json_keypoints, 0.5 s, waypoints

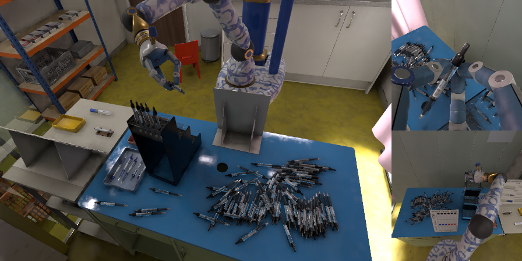R 621 -63 471, 53 73 -44, 59 -69 -43, 7, tips 0 -17 147, 7 6 147, -6 6 146. Base. Camera 1076 251 858, -60 -33 -73, -41 91 -7
{"arm": {"points": [557.9, -149.8, 524.2, 613.0, -53.1, 477.2, 629.2, -72.0, 465.4], "thumb": [0.0, -17.3, 146.9], "index": [7.0, 6.1, 146.8], "middle": [-6.3, 5.8, 146.1]}, "base": [0.0, 0.0, 0.000]}

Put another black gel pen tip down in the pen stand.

{"arm": {"points": [566.1, -274.6, 469.7, 635.5, -176.1, 467.9, 651.1, -189.3, 467.1], "thumb": [0.0, -11.0, 144.2], "index": [0.5, -0.1, 142.3], "middle": [-1.1, 0.8, 142.6]}, "base": [0.0, -0.2, 0.000]}
